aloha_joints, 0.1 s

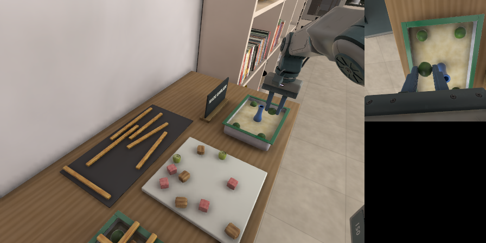R joints -6 49 -68 99 49 68 20, 466 -318 125, 0 0 -100, 100 -9 0, 28. Torso joints 545. Base. Camera 458 387 537, 37 -70 -62, -87 -49 4
[-0.112, 0.849, -1.194, 1.723, 0.848, 1.191, 0.341, 0.25, 0.545, 0.000, 0.000, 0.000]

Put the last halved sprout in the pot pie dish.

[0.032, 0.889, -1.158, 1.608, 0.853, 1.229, 0.299, 0.25, 0.545, 0.000, 0.000, 0.000]
